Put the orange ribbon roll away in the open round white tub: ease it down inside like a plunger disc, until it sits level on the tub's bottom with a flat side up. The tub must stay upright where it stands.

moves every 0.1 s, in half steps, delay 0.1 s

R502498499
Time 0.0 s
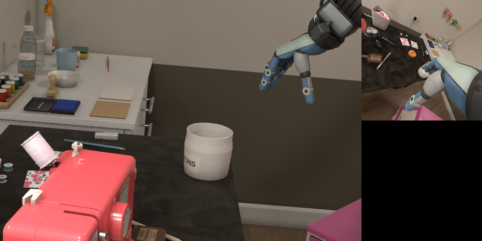C519 R555572513500600499430500571081t513490603i518589604m503590605r489590602l476588586e637526580

Rm500499500
Ri498500500m500484499r500491501l500498501
R502498501i496500500m500463488r500464495l502480506
Ri496500500m501453468r502447473l505455497
Ri497500500m502466463r502458456l506449473
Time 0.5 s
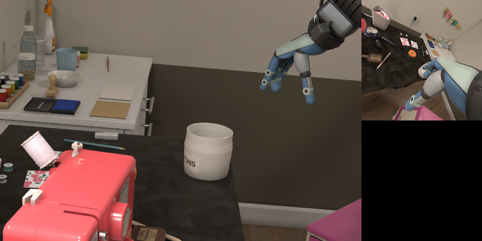C519 R555572513500600499430500571068t513490603i514589604m504551592r489552595l478564591e637526580

Rr502481463l503469461
Rl502491469
Rm500499495l500500489
Rt500501500m500500496r500501496l501500496
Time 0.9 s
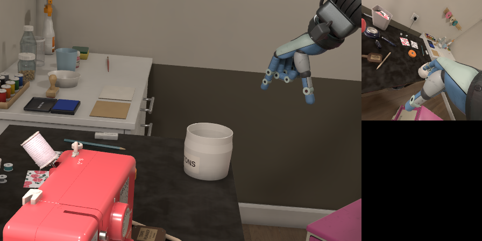C519 R555572513500600499430500571061t513489603i513589604m505536565r491533558l482532552e637526580

R491502507t500509501i500492501r500501497
R476508519t500514501i500489501
R456516535499500498500t500515501i500486501
R437524550499500496500t500512500i500487500
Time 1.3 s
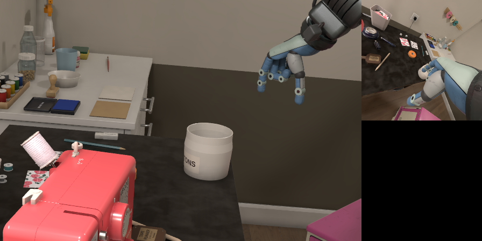C519 R550574517500600499430501571042t513503605i513577605m505537563r492534556l482532551e635526582

R425530558499500496500t500511500i500487500
R419530562499500496500t500513499i500488499m500500499r500500499l500501499
R419530562498500494500t500503500i500497500m501500500r500501500
R418534564498500492500t500507499i500492499m500500499r500500499
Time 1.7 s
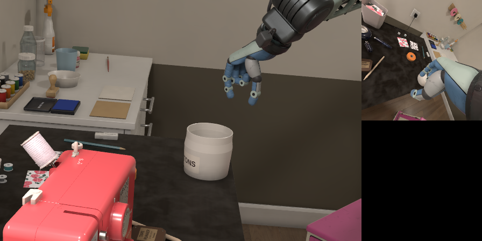C519 R532581530505600498430504571022t513515604i513563605m505537562r492534555l482533550e627528584

R419536562498500494500t500498500i500502500m500500501r500500501
R419536562498500494500
R421538561498500492500i500504501
R425542558498498492500
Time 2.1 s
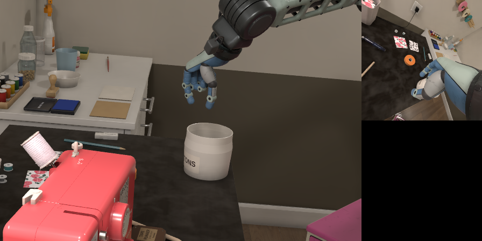C519 R514590543511599497430509571024t513514604i513565605m505537563r492534556l482533550e615534586

R427546557498498494500
R427550557498500494500
R430554554498500494500
R431560552498500494500
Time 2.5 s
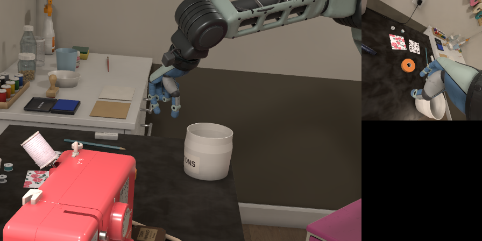C519 R497601555516599496430514570024t513514604i513565606m505537563r492534556l482533550e602542589

R437568549499500496500
R442576545499500496500
R454580537
R466584528498500499500
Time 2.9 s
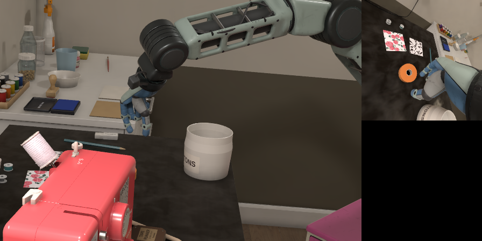C519 R484618565519598495431517570024t513514604i513565606m505537563r492534556l482533550e590552591

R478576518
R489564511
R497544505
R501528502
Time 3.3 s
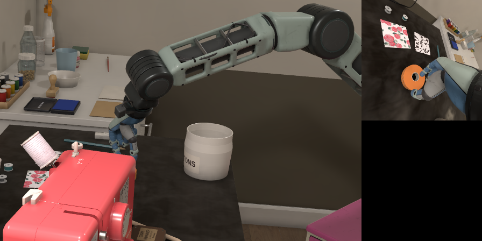C519 R480633567520598495431518570024t513514604i513565606m505537563r492534556l482533550e585557591

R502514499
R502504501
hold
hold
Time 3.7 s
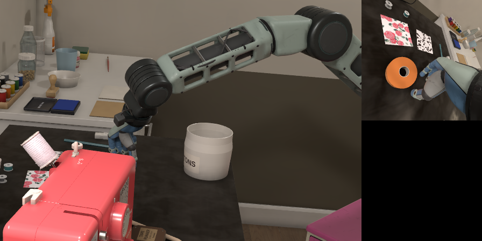C519 R480635567520598495431518570024t513514604i513565606m505537563r492534556l482533550e585558591

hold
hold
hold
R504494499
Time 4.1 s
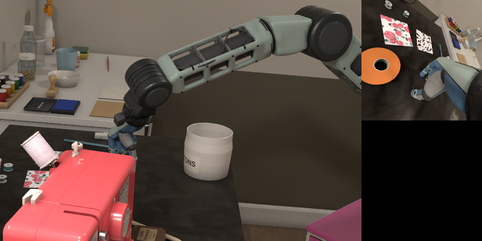C519 R480635567520598495431518570024t513514604i513565606m505537563r492534556l482533550e585558591

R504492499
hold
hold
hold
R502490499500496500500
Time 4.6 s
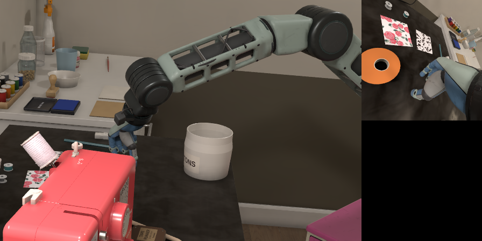C519 R480635567520598495431518570024t513514604i513565606m505537563r492534556l482533550e585558591

R502480499500492500500
R501470498501488502500
R500464492501482502500
R496462476500476500500
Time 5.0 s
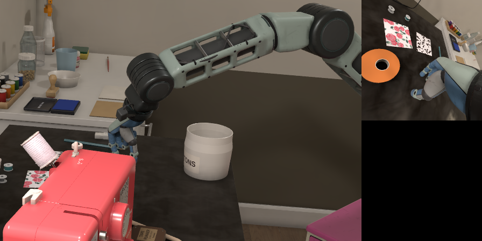C519 R480631567519598496426517565024t513514604i513565606m505537563r492534556l482533550e587555592

R492466465500472500500
R490482455500468500500
R489496451500466500500
R488508456500466500500
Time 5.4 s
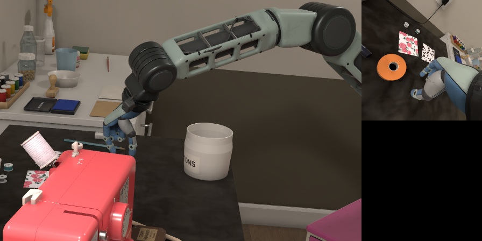C519 R478626559520598501413517547024t513514604i513565606m505537563r492534556l482533550e586557591

R492514463500468500500
R494514471500468500500
R495512474498470501500
R497512482498476501500
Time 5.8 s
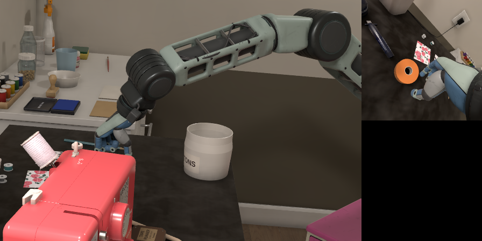C519 R476629551519598506404517524024t513514604i513565606m505537563r492534556l482533550e584559591

R501510487501480502500
R500506492501484502500
R500502494498490501500
R502500499
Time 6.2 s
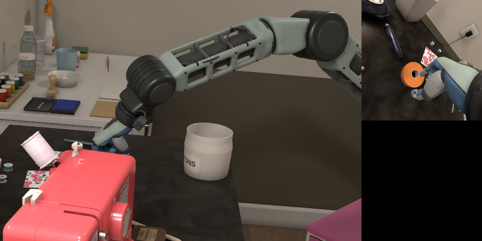C519 R475631549518598509402517510024t513514604i513565606m505537563r492534556l482533550e583560592

hold
R502498499500500500500
hold
hold
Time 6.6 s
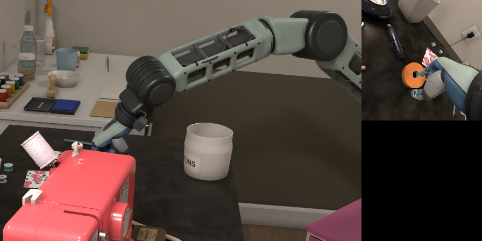C519 R475632549518598509402517509024t513514604i513565606m505537563r492534556l482533550e583560592

hold
R502510499
R500526500
R500530500
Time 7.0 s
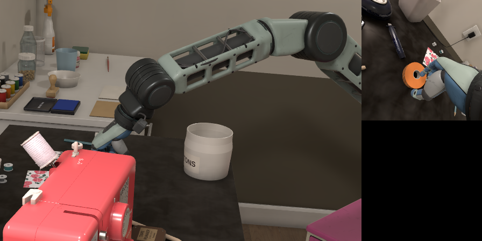C519 R474635548518598509402517509024t513514604i513565606m505537563r492534556l482533550e582561592

R502524499
R502520499
R502516501
R502514501
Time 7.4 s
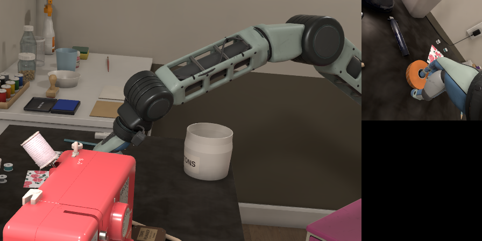C519 R474640548518598509402517509024t513514604i513565606m505537563r492534556l482533550e581563591

R502514499
R504508499
hold
hold
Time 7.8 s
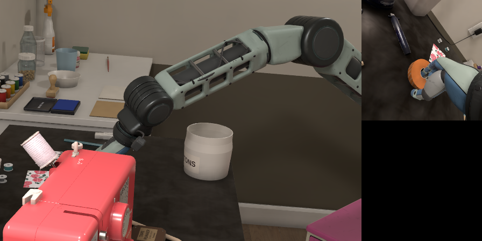C519 R474642548517598509402517509024t513514604i513565605m505537563r492534556l482533550e581563591

hold
Rt500505500i500495500
hold
Rt500505500i500494500
Rt500504500i500494500
Rt500504500i500494500
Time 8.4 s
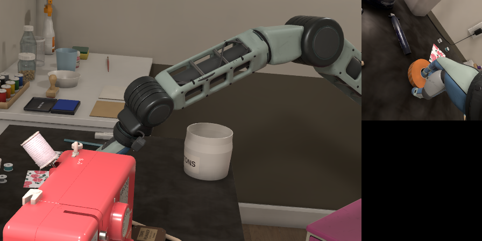C519 R474642548517598509402517509017t513519604i512561606m505537563r492534556l482533550e581563591

Ri501493499
Rt500504500i501498499
Rt500503500i501494499m500500499r500500499
Rt500508498i501491498m500500497r500500498l500500499
Rt501511497i502487497r500500497l500500498
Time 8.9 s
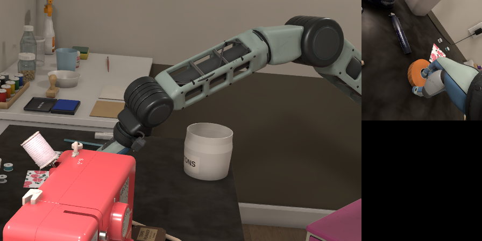C519 R474642548518598509402517509013t513521605i513557605m505537562r492534555l482533549e581563591

R502492501t501511497m500500497
R502480501t501512497i502487497m500500497r500500498l501500498
R507462504r500500498l501500498
R515444508499498498500m500500497r500500498
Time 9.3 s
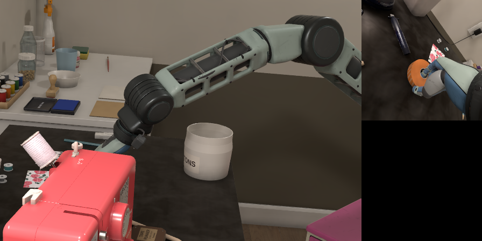C519 R475639549518598509402517510012t513522604i513556606m505537558r492534552l483533547e582561592

R530428519
R545424529499500498500m500500497r500500498l500500498
R558424538
R567434546501500498500
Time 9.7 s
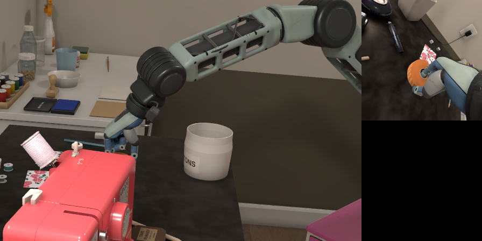C519 R484624555519598508402518509012t513522604i513556606m505537555r492533550l482533545e591548598

R571442549m500501498r500501498l500501499
R576448552499500496500
R579454555
R579462555
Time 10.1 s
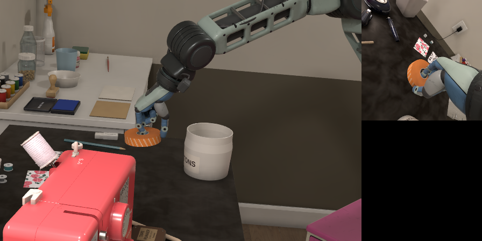C519 R500613566521597508402520509013t513522604i513556606m505538553r492534548l482534544e606533607

R582468556501500498500t502511497r500501499l500501499
R584474558501500496500
R581480554
R578486551499500498500
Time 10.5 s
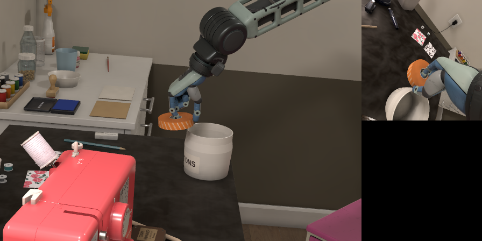C519 R517608579523597509403522509013t514522604i513556606m505538553r492535547l482535543e623522614

R571492547r499501499
R556498537
R541502528
R526502518
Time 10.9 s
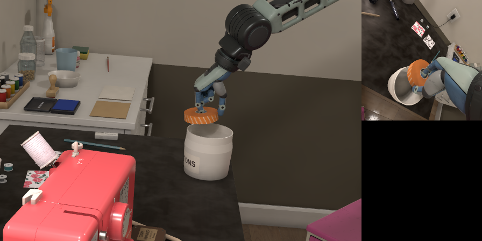C519 R530608588523597508403522508013t514522604i513556606m505538553r491536547l482535543e635517619

R515500508
hold
R502498501
hold
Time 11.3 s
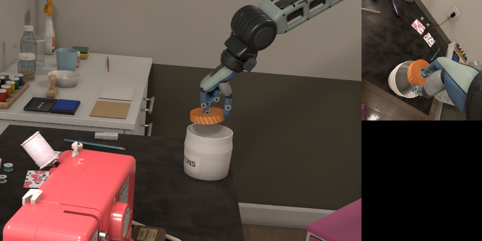C519 R531608589523597508403522509013t514522604i513556606m505538553r491536547l482535543e636517619

R502498499
hold
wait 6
R505512496
R509528493500502500500
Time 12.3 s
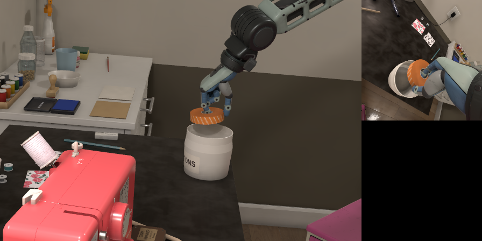C519 R532609589523597509403522509013t514522604i513556606m505538553r491536547l482535543e636517619

R507540494
R503544497
R504548499
R502548499500500500500
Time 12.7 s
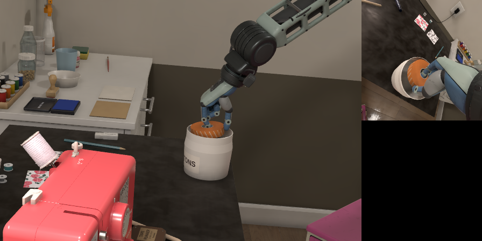C519 R532619588523597508403523509013t514522604i513556606m505538553r491536547l482535543e632518618

R502550499
R502548499
R502548499
R502548499
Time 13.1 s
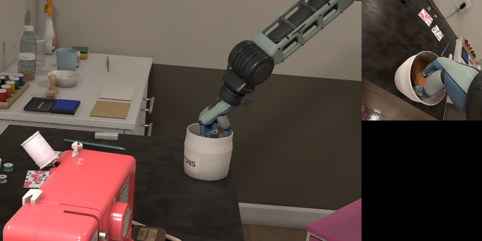C519 R532631588524597508403523510013t514522604i513556606m505538553r491536547l482535543e627520616

R502542499
R502532499
R502522499
R502516499
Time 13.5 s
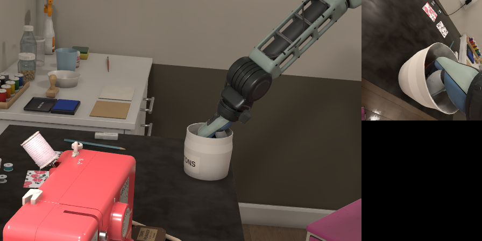C519 R532639588524597508403523510013t514522604i513556606m505538553r491536547l482535543e623522614

R502512499
R502510499
R502506499
hold
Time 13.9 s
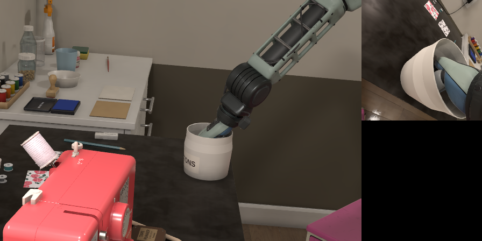C519 R532641588523597508403523509013t514521604i513555606m505538553r491536547l482535543e621523613

hold
Rt500506499i500494499
Rt500501500i500500501
Rt500499500i500502500
Rt500498500i500503500
Rt500498500i500503500
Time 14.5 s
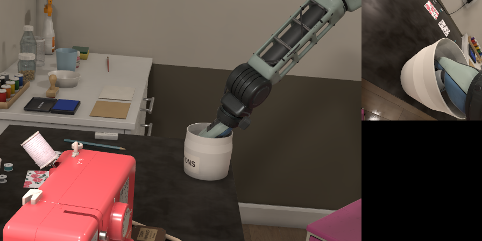C519 R532641588523597508403523509016t514519605i513556606m505538553r491536547l482535543e621523613

Ri500503500
Rt500498500
Ri500503500
Ri500503500
Rt500498499i500504500
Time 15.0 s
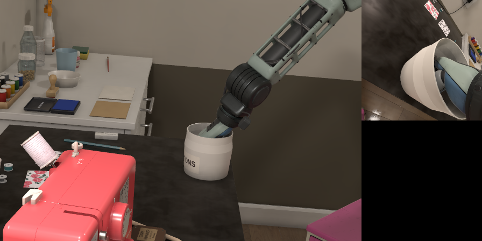C519 R532641588524597508403523510018t514517605i513558605m505538553r491536547l482535543e621523613

R502494499
R502484499
R502468499i500501500
R500452500i500499500
R500438500t500502501m500499502r500500501l500500501
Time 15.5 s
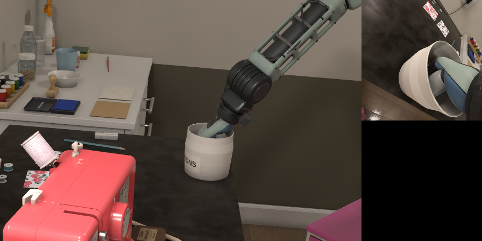C519 R532637588524597508403523510021t514516604i513561605m505538553r491536547l482535543e625521615

R502424499t499502501m500499506r501497503l500498504
R502414499m500498506r500498505l500499503
R501408498m500500505r500499503l501498504
R504410499m500500504r500500502l500500502
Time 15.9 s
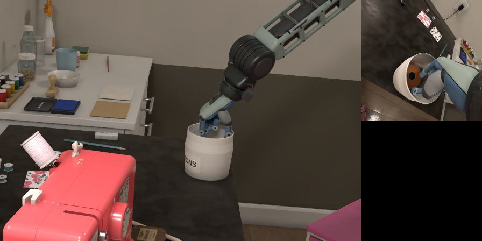C519 R532620588523597508403523510018t513517605i513560605m505536558r492534551l482534546e633518618

R514412496r500501503
R526422497l500500501
R534440497r500500503l500500501
R534458497
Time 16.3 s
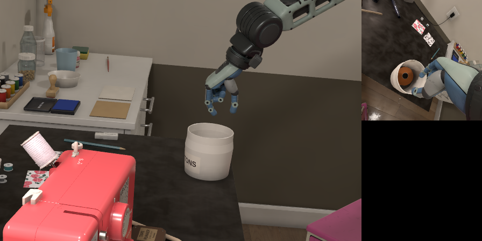C519 R536603588523597508403523509018t513518605i513560605m505536562r492534554l482534548e643515620

R528476496i499500500l501500501
R516488498
hold
R502498499
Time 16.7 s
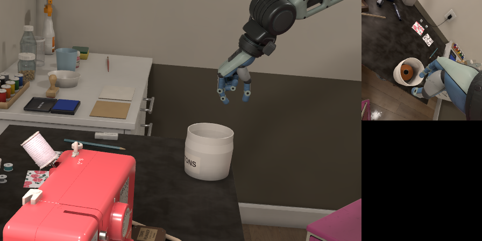C519 R541598587524597508403523509018t513518605i512561605m505536562r492534555l482534549e647514620

Rl500499501
Rm500500501
hold
hold
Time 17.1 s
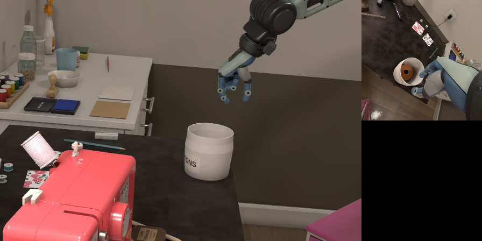C519 R541598587524597508403523509018t513518605i512561605m506536562r492534555l482533550e647514620

hold
hold
hold
